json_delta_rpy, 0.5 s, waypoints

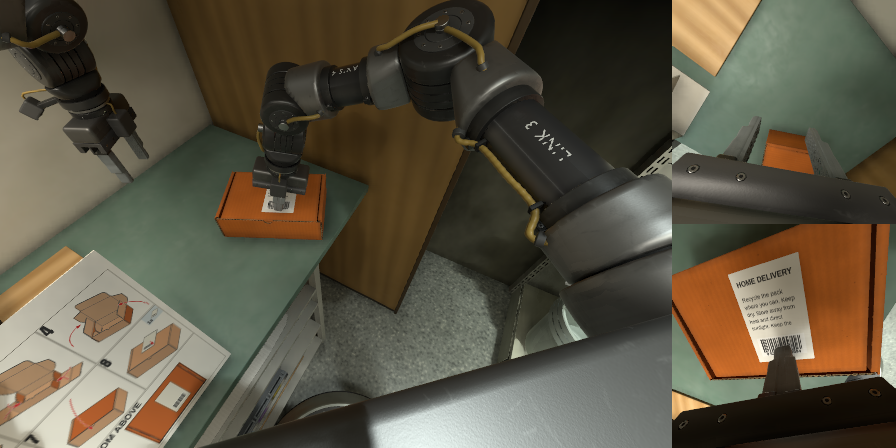R 595 8 866, 6 20 -98, -26 -94 -21, 0. L 650 271 996, 0 0 -100, 96 -28 0, 60. Base. Camera 121 -17 1389, 59 -14 -80, -23 -97 0

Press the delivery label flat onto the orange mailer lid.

{"right": {"position": {"x": -2.5, "y": -14.7, "z": 39.5}, "grip": 0.27}, "left": {"position": {"x": 1.1, "y": -0.2, "z": -1.6}, "rotation": {"roll": 0.1, "pitch": 0.0, "yaw": 0.0}}, "base": {"forward": 0.1, "left": 0.0, "turn_left": 0.0}}
